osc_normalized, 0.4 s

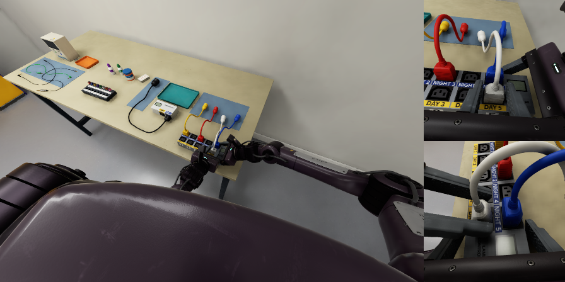R 439 88 823, 11 75 -66, 99 -14 0, 96. L 427 101 868, 86 -15 -49, -16 -99 1, 36. Camera 119 19 1485, 49 14 -86, 28 -96 0

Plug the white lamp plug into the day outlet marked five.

[-0.002, -0.038, 0.066, 0.000, 0.000, 0.000, -0.74, -0.029, 0.008, 0.045, 0.009, 0.001, 0.002, 0.19]
